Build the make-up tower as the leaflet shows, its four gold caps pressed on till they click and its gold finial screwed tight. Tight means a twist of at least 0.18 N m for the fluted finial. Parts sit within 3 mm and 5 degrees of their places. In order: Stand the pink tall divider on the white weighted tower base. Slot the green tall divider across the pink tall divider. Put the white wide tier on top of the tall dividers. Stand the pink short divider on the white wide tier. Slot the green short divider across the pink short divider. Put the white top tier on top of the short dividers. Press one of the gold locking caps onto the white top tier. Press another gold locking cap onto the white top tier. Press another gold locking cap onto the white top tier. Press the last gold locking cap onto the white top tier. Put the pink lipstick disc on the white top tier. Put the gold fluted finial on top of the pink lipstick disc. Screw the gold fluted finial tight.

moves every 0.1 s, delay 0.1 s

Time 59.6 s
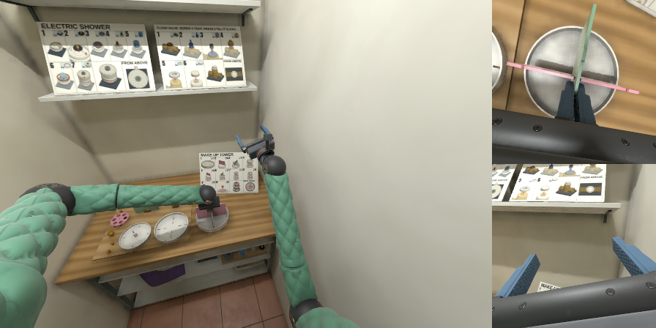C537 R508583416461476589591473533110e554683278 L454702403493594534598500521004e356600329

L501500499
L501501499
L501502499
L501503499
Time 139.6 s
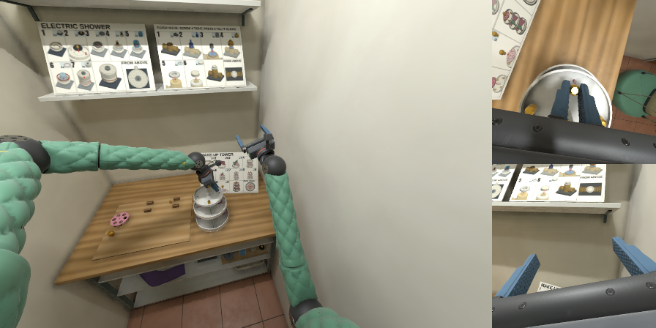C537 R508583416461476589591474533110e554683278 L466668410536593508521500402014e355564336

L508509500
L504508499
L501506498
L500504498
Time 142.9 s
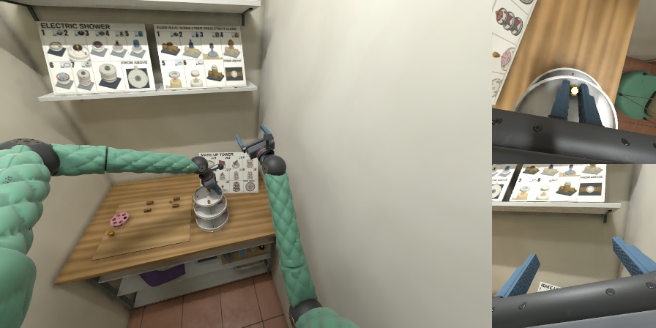C537 R508583416461476589591473533110e553683278 L468673410537593508521500402014e357567337

L501499499
L501501499
hold
hold
L501499498500500500514
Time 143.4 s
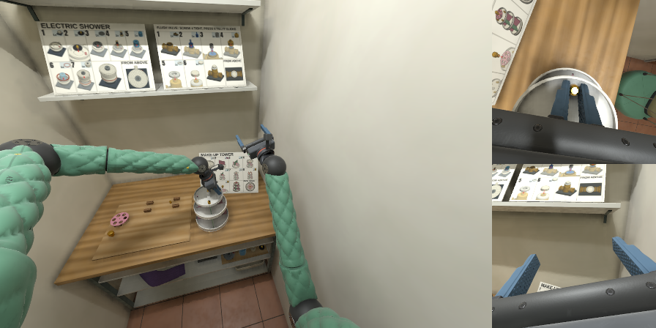C537 R508583416461476589591474533110e553683278 L468674410536593508521500402014e357567337

L501499498500500500509
hold
hold
L501498499
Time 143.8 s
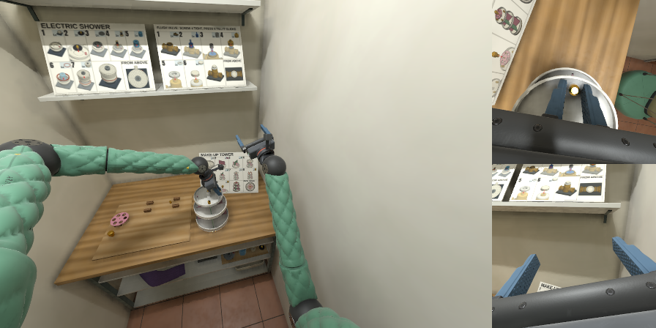C537 R508583416461476589591473533110e553683278 L468674410536593508521500402023e357567337

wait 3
L501484498500500500504e502494502
L498471499500499500510
L484465503501495501500
L468468507500491501503
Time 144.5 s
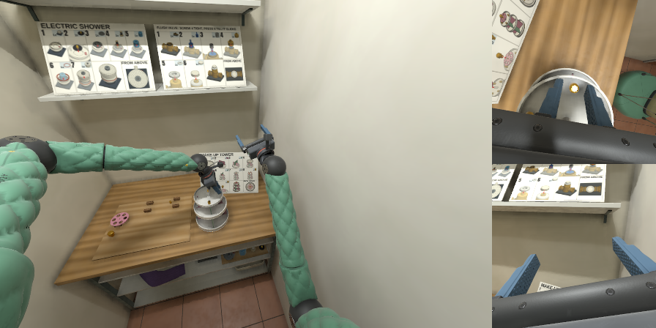C537 R508583416461476589591474533110e553683278 L468668410536593508522500402033e356564336

L455477511500488500500
L450490512500486500500e482498483
L449504512500486500500e486501486
L451512513500486501500
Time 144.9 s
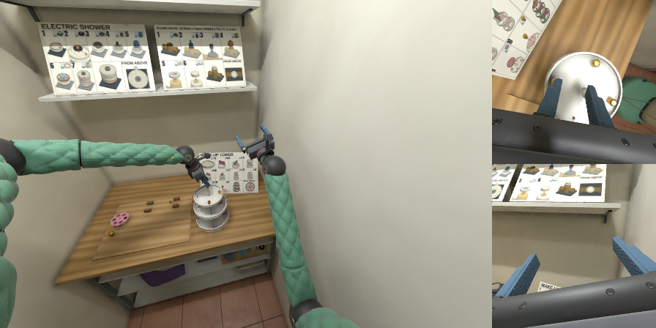C537 R508583416461476589591473533110e553683278 L450659416534593514538500408036e345560327

L452517512500486501500
L452520512500486501500
L455525510500488500500
L458529509500488500500e499514498
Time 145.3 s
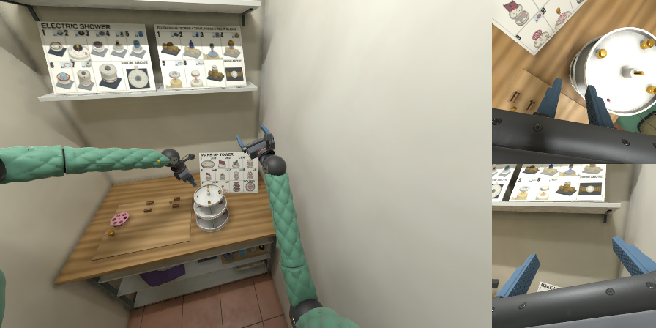C537 R508583416461476589591474533110e554683278 L426668423530593521558500419036e339564319

L460532509500488501500e503514503
L459533510500489501500e505516505
L460534510500489501500e505518504
L460532509501488501500e505518504
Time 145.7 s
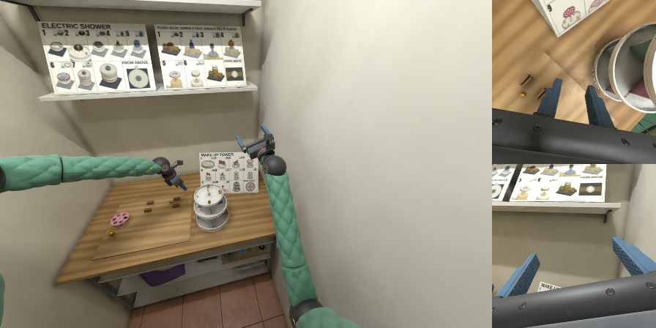C537 R508584416461476589591473533110e554683278 L408683428526593525571499430036e338569318

L460534508500488501500e507521506
L460532509500489500500e509521508
L460532509500489500500
L460532508501489501500
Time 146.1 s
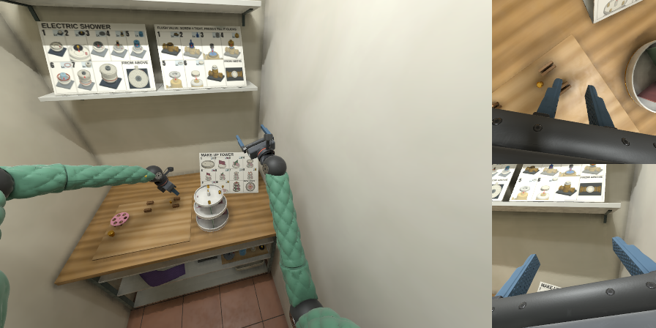C537 R508583416461476589591473533110e554683278 L393696432521594528581499441036e339574318

L467527507501490501500
L474520505500492501500
L487509502
L497501500
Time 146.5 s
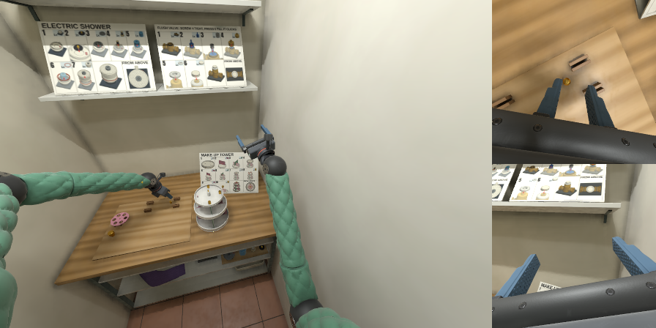C537 R509583416461476589591473533110e555683278 L377710436516594531589499454036e342581319

hold
hold
hold
hold
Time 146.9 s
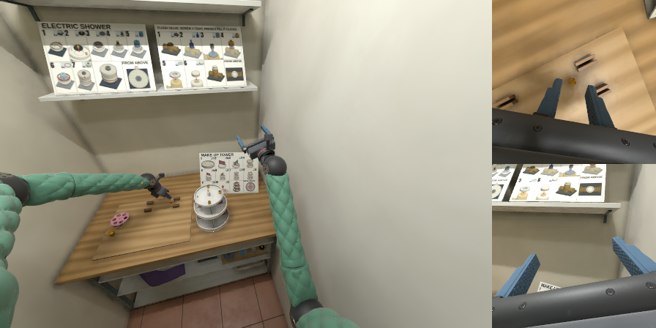C537 R509583416461476589591474533110e554683278 L377710436516594531589500454036e342581320

L502507500500500500495
L502518501500500500491
L503525501
L502525501
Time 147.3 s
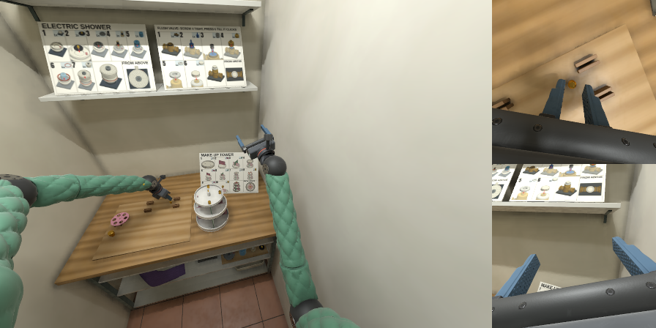C537 R508583416461476589591473533110e554683278 L377716437516594531589499454027e343584321

L502520500
L501512498
L501505498
hold
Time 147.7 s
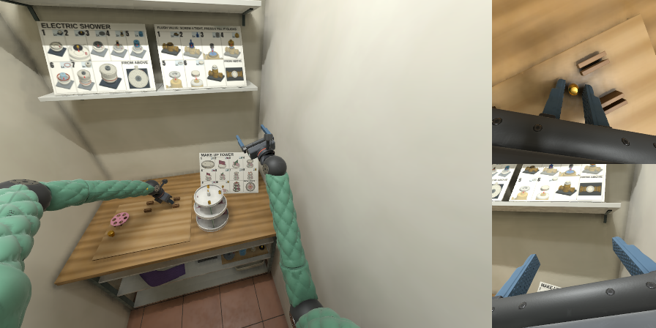C537 R508583416461476589591474533110e554683278 L377724437516594531589499454027e347591323

hold
L501497499501500500473
hold
hold
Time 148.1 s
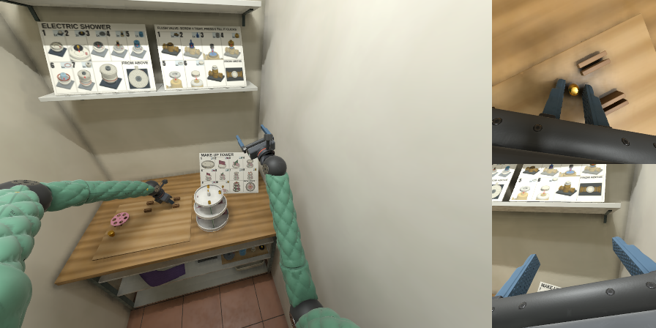C537 R508583416461476589591474533110e554683278 L377724437517593532589500454027e347591323

hold
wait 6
L502496499
hold
hold
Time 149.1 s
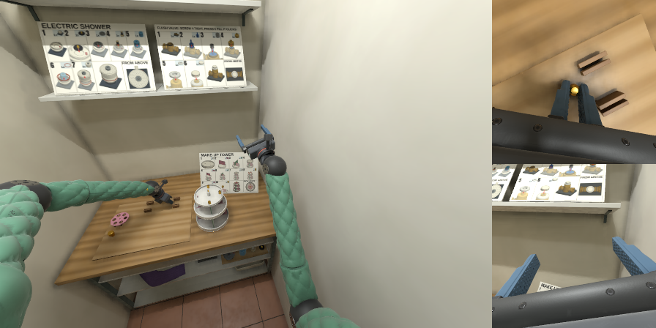C537 R508583416461476589591473533110e554683278 L377724437517593532589500454014e347591323

hold
L501485499e504497505
L502471498
L507459496500502501500
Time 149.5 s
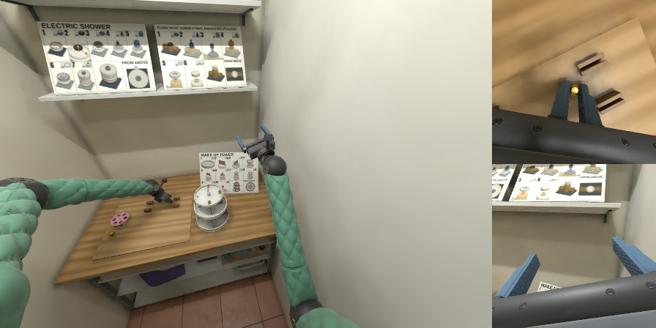C537 R508584416461476589591473533110e555683278 L377721437517593532589500454014e347589323

L513454491500505501500
L523457486499510500500
L531463481499513499500
L537467479500515500500
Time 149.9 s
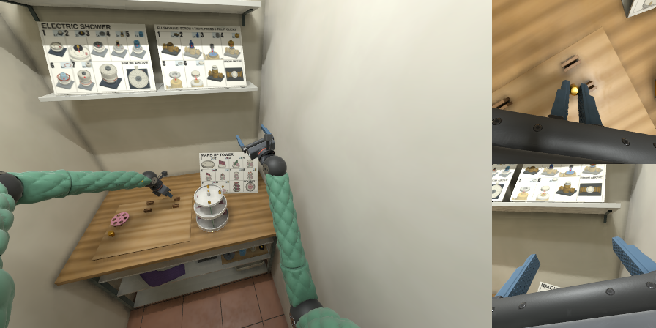C537 R509583416461476589591473533110e555683278 L386702432520593529582500443014e339577318

L537467479500516500500
L538468479499516499500e498490499
L538467478499516499500
L538468478499516500500
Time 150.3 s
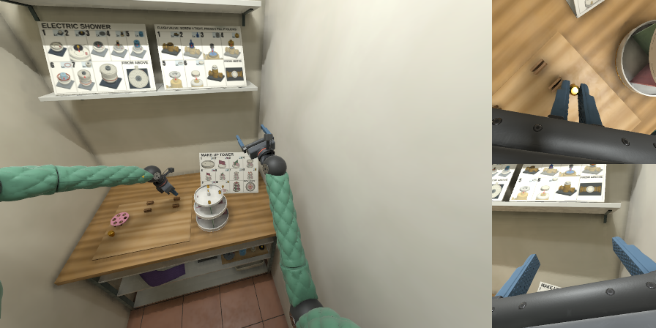C537 R509583416461476589591473533110e555682278 L400689425526593525569500428014e336571315

L537468478499516500500
L538467478500516500500
L537468478500516500500e503491505
L537468478499516499500
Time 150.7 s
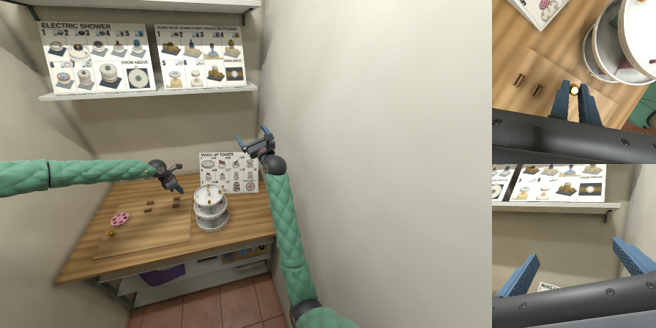C537 R508583416461476589591473533110e554683278 L415676415530593518550501413014e334567312

L538468478499516499500
L538469478499516500500
L535473479500515500500
L523491485500510500500
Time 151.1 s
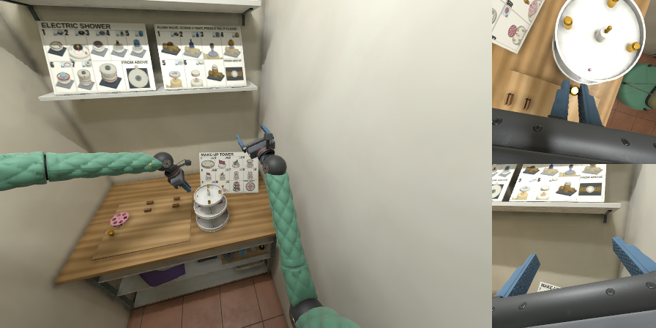C537 R508583416461476589591474533110e554682279 L432662405534593509526500403014e334561313

L511509492500505500500
L504511496
hold
L501499499
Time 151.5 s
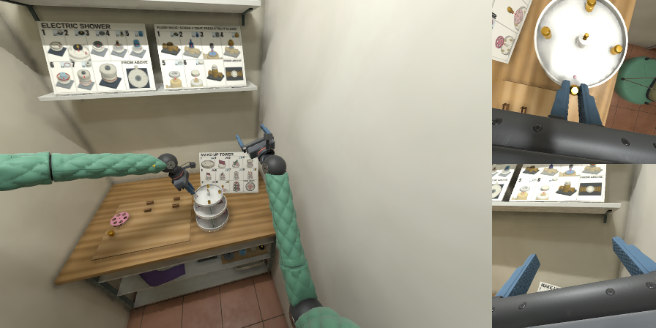C537 R508583416461476589591474533110e554682279 L435665403535593507521500402014e335563315

L501498498500500500500
L502498498
hold
L505502500
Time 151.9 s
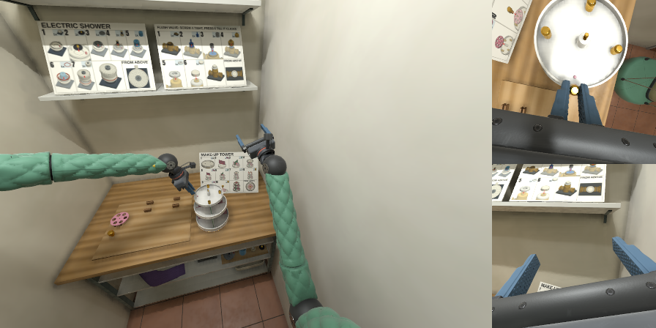C537 R508583416461476589591473533110e554682279 L435665403535593507521500402014e335563315

L508505500e510502513
L510508500
L511509501
L507510499
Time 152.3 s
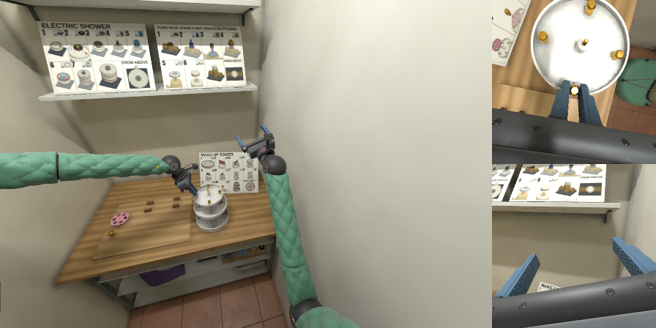C537 R508583416461476589591474533110e554683278 L438669404535593507521500402014e338564318

L503508498
L501506498
L501503499
L502501499
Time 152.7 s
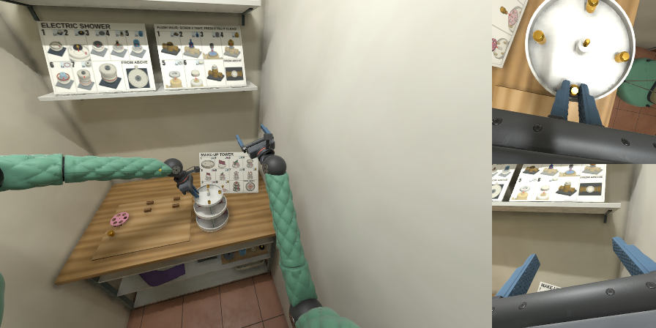C537 R508583416461476589591473533110e554682278 L439672404535593507521500402014e339565319

hold
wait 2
L501498498
hold
L501499498
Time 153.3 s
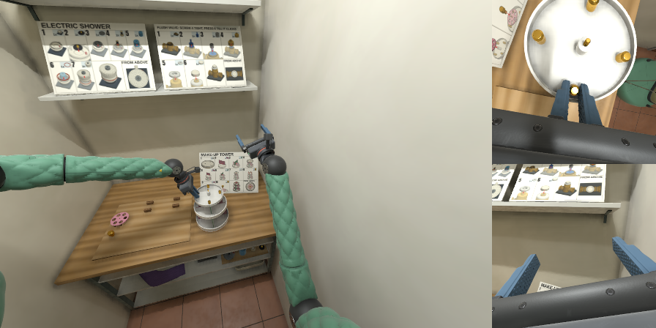C537 R508583416461476589591473533110e554682278 L439673404535593507521500402014e339565319

hold
L501499498
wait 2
L500500499
L499502499
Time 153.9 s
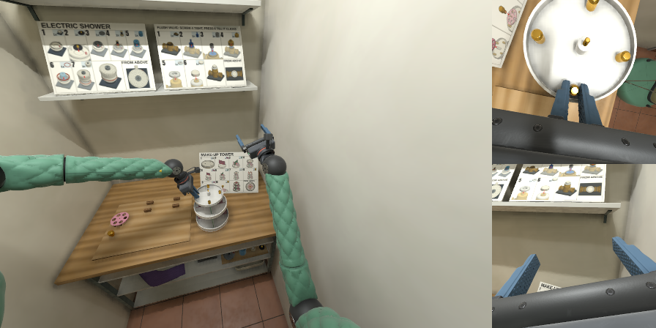C537 R508583416461476589591473533110e554682278 L439673404535593507521500402014e339565319

L500504498
L500505498
L500505498
hold
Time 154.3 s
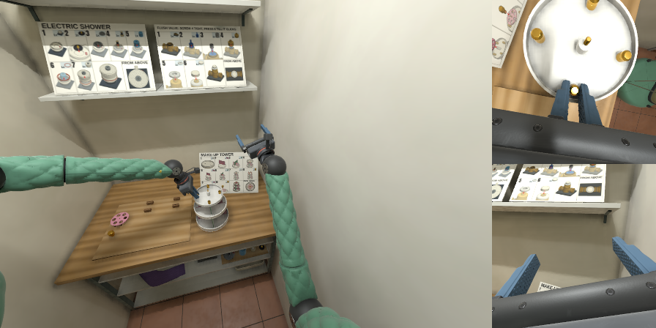C537 R508583416461476589591474533110e554683279 L439674404535593508521500402014e338566319

L500503498
L501501498
L501499498
L501498498
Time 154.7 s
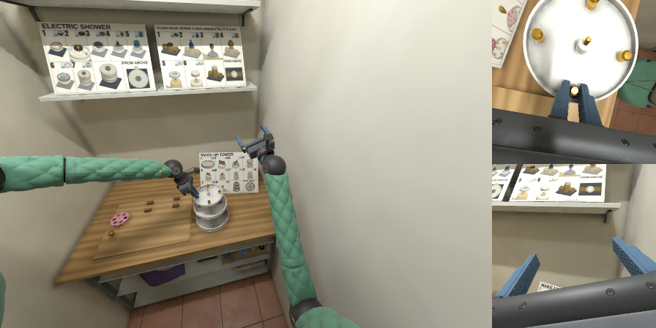C537 R508583417461476589591473533110e554682279 L438673404535593508521500402014e338566319

hold
hold
L501497498
L501495499
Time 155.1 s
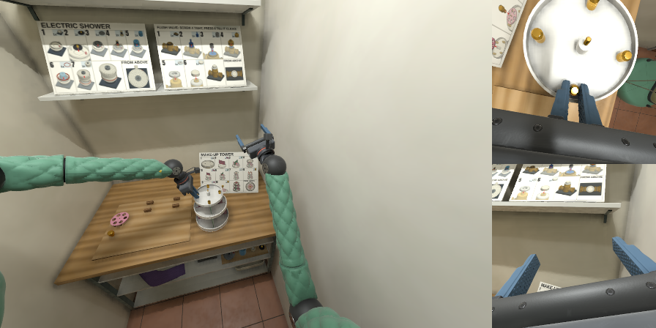C537 R508583416461476589591473533110e554682278 L439673404535593507521500402014e339566319

hold
hold
hold
hold
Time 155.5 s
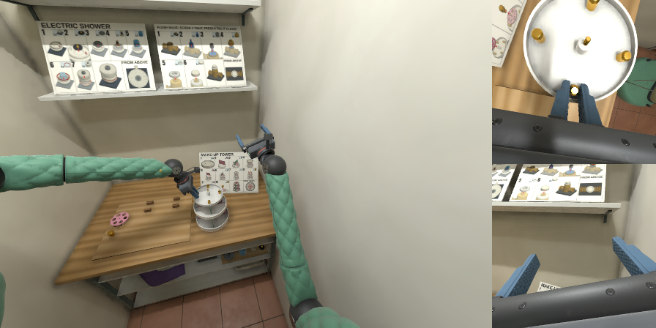C537 R508583416461476589591474533110e554682278 L439673404535594507521500402014e339566319

L501499498
L501500498
L501500498
hold
L501499499
hold
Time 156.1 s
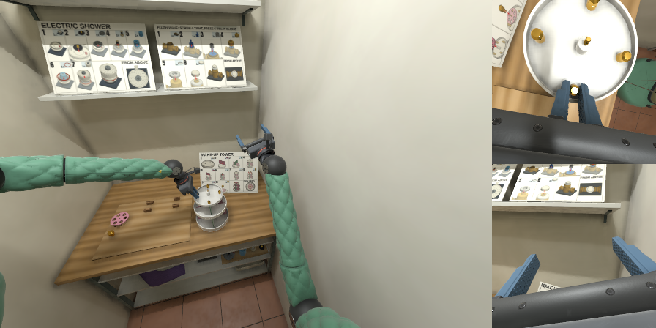C537 R508583416461476589591473533110e554683278 L439673404535593507521500402014e339566319

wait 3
L501499499
hold
hold
L501499499500500500515
L501499499500500500509
hold
hold
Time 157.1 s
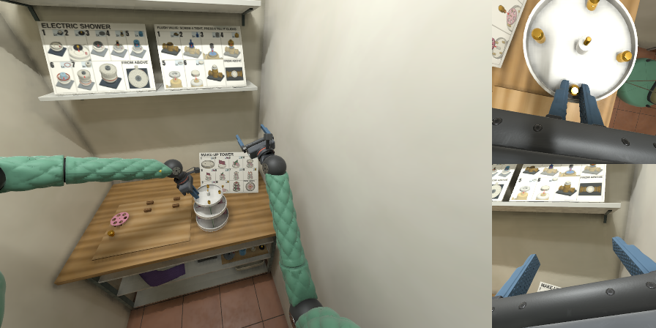C537 R508583416461476589591473533110e554683279 L439674404535593507521499402028e339566319

hold
hold
hold
hold
L501485498
